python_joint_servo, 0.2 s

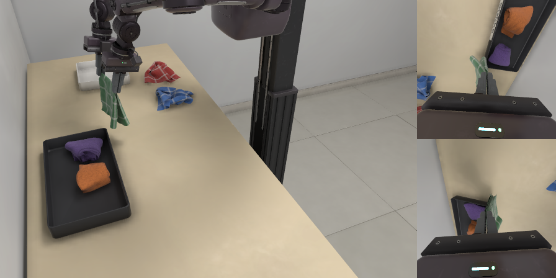R joints 90 40 -97 97 -67 -6 42, 547 -123 231, 22 18 -96, -94 -20 -26, 3. L joints 100 19 -110 98 -65 -8 90, 516 22 231, 28 -7 -96, 94 21 26, 3. Torso joints 846. Base. Camera 619 1110 803, -29 -75 -60, -93 37 0
right.servo_j([1.566, 0.698, -1.700, 1.687, -1.162, -0.112, 0.741])
right.gripper.move(0.003)
left.servo_j([1.749, 0.325, -1.922, 1.704, -1.136, -0.136, 1.568])
left.gripper.move(0.003)
torso.move(0.846)
base.move(0.000, 0.000, 0.000)

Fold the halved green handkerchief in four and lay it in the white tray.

right.servo_j([1.565, 0.704, -1.700, 1.689, -1.160, -0.111, 0.738])
left.servo_j([1.749, 0.319, -1.922, 1.700, -1.138, -0.136, 1.570])
base.move(0.000, -0.009, -0.006)
